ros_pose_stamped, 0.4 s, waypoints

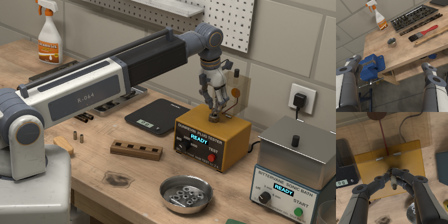R 341 -733 174, 9 -19 -98, -83 -56 3, 6, tips 0 -13 145, 12 8 146, -12 13 146. L 607 246 224, 59 -60 -54, -80 -45 -39, 126, tips 0 75 145, 12 -74 147, -12 -74 147. Camera -1152 -345 969, 87 -14 -47, -13 -99 6
right_pose: {position: {x: 0.3411, y: -0.7330, z: 0.1738}, orientation: {x: 0.880, y: -0.463, z: 0.085, w: 0.064}}
right_gripper: {position: 0.0058}
right_thumb: {thumb_x: 0.0000, thumb_y: -0.0126, thumb_z: 0.1448}
right_index: {index_x: 0.0115, index_y: 0.0079, index_z: 0.1462}
right_middle: {middle_x: -0.0115, middle_y: 0.0126, middle_z: 0.1464}
left_pose: {position: {x: 0.6072, y: 0.2463, z: 0.2238}, orientation: {x: 0.706, y: -0.522, z: 0.474, w: 0.071}}
left_gripper: {position: 0.1261}
left_thumb: {thumb_x: 0.0000, thumb_y: 0.0752, thumb_z: 0.1454}
left_index: {index_x: 0.0115, index_y: -0.0741, index_z: 0.1465}
left_middle: {middle_x: -0.0115, middle_y: -0.0741, middle_z: 0.1465}

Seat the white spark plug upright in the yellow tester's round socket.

right_pose: {position: {x: 0.3416, y: -0.7327, z: 0.1626}, orientation: {x: 0.880, y: -0.463, z: 0.085, w: 0.064}}
right_gripper: {position: 0.0000}
right_thumb: {thumb_x: 0.0000, thumb_y: -0.0052, thumb_z: 0.1419}
right_index: {index_x: 0.0115, index_y: 0.0022, index_z: 0.1436}
right_middle: {middle_x: -0.0115, middle_y: 0.0059, middle_z: 0.1441}
left_pose: {position: {x: 0.6072, y: 0.2462, z: 0.2238}, orientation: {x: 0.705, y: -0.521, z: 0.475, w: 0.071}}
